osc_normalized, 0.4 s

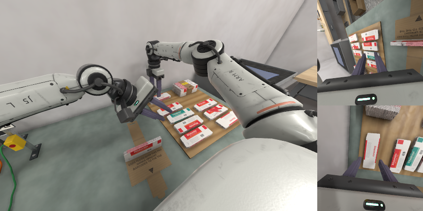R 621 -382 943, -1 -2 -100, -100 9 1, 68. L 361 -245 1030, -12 -69 -71, 12 70 -70, 32. Base. Camera 139 -51 1316, 62 -46 -64, -59 -81 0

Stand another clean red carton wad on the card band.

[0.004, 0.062, -0.095, -0.043, 0.016, -0.014, -0.06, -0.004, 0.004, -0.001, 0.000, 0.000, 0.000, 0.50, 0.000, 0.000, 0.000]
